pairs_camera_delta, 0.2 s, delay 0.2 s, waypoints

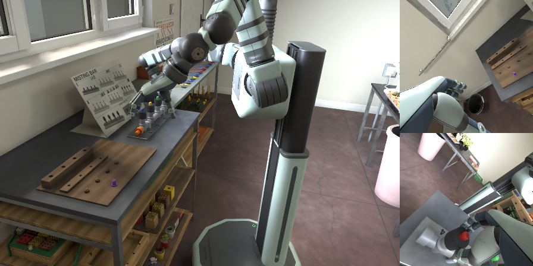R -190 -203 1684, -4 90 44, 87 25 -43, 27, tips 4 19 103, 21 61 105, 5 58 105, -8 36 46. L -119 -47 825, -5 90 43, 100 2 7, 81, tips 13 10 103, 18 -89 104, 3 -89 105, -11 -90 102. Base. Camera 662, 5 -90 -43

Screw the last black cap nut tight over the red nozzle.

R: position x=+0 y=-1 z=+1 rotation rx=-0.1 ry=+0.4 rz=+0.5 grip=+9 thumb thumb_x=+5 thumb_y=-7 thumb_z=+1 index index_x=+0 index_y=+6 index_z=+0 middle middle_x=+1 middle_y=+7 middle_z=+0 ring ring_x=+0 ring_y=-1 ring_z=+3 | L: position x=+0 y=+0 z=+0 rotation rx=+0.0 ry=+0.0 rz=+0.1 | base forward=+0 left=+0 turn_left=+0.1
